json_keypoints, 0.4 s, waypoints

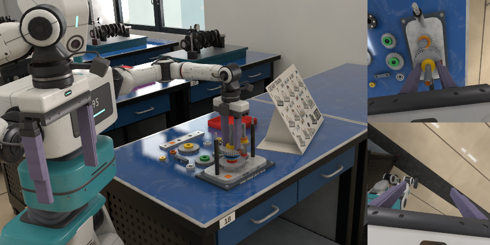R 333 -384 397, 0 0 -100, 0 -100 0, 128. L 408 443 118, 0 0 -100, 88 -47 0, 44. Base. Camera 769 -944 731, -34 88 -34, 94 34 -6
{"right": {"points": [332.6, -384.5, 517.5, 332.7, -310.5, 397.5, 332.5, -458.5, 397.4]}, "left": {"points": [408.1, 443.2, 237.6, 436.1, 428.1, 117.6, 379.4, 458.2, 117.7]}, "base": [0.0, 0.0, 0.000]}

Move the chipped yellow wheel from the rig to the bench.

{"left": {"points": [407.0, 443.7, 243.6, 428.4, 432.1, 123.6, 385.4, 455.0, 123.6]}, "base": [-0.2, 0.0, 0.000]}
